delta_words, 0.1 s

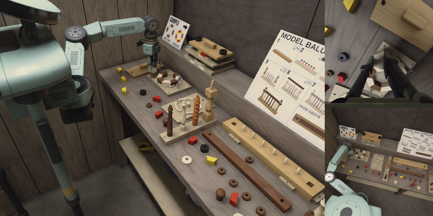R -60 677 1247, 0 100 0, 45 1 89, 23. Base. Camera 763, 0 61 79, 100 0 0

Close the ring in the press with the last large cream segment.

R right 54 up 1 away 5 ccw 6 close 23 B500500500
